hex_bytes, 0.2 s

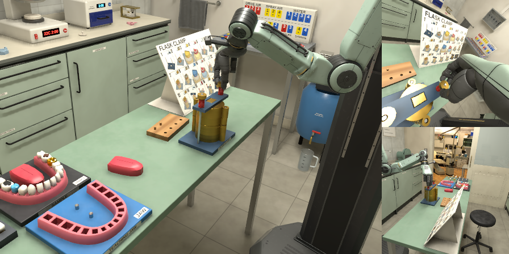R 135 435 1137, 0 100 0, -7 0 100, 19, tips 15 37 148, 32 75 149, 7 76 149, -13 52 67. Base. Camera 1489, 3 48 88, 100 -6 0

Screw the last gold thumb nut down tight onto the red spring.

800800800800800800F718187FE801800800800800800800800800800800800800
